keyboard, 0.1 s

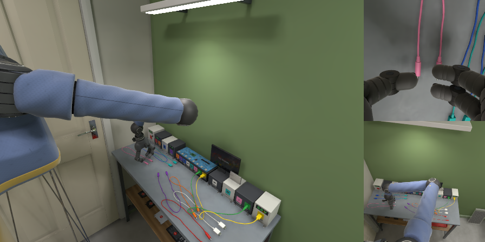R -240 766 1052, 13 98 16, 61 -21 76, 18, tips 0 -21 159, 15 20 160, -15 20 160. Base. Camera 814, 1 41 91, 100 -1 0

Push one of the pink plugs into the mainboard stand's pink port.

> a2 f9 w1
